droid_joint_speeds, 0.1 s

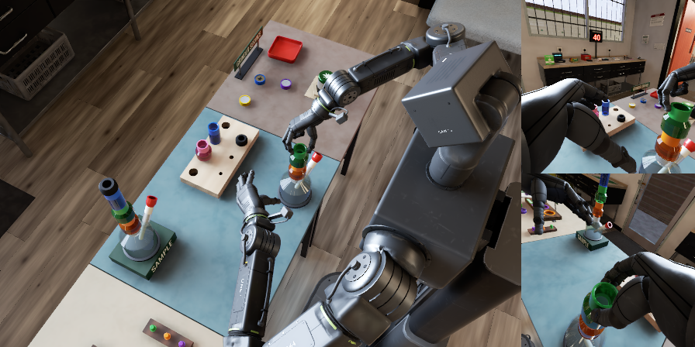R joints 41 72 -63 132 67 -41 35, 383 -144 244, -19 36 -91, 87 50 1, 34, tips 12 16 104, 20 61 105, 6 62 105, -8 37 47, -18 36 43. L joints 32 54 -65 130 16 -26 87, 403 17 262, 0 -77 -64, -94 23 -26, 81, tips 13 10 103, 18 -89 104, 3 -90 105, -11 -90 102, -24 -88 86. Torso joints 880. Base. Camera 121 509 1257, 27 -45 -85, -86 -50 0

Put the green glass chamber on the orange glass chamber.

[0.02, -0.01, 0.01, 0.01, 0.01, -0.03, 0.02, 0.55, 0.000, -0.011, 0.000, 0.001, 0.019, 0.001, 0.000, 0.020, 0.002, 0.000, 0.000, 0.000, 0.000, 0.000, 0.000, 0.00, 0.00, 0.00, 0.00, 0.00, 0.00, 0.00, 0.00, 0.000, 0.000, 0.000, 0.000, 0.000, 0.000, 0.000, 0.000, 0.000, 0.000, 0.000, 0.000, 0.000, 0.000, 0.000, 0.000, 0.000, 0.000, 0.00]
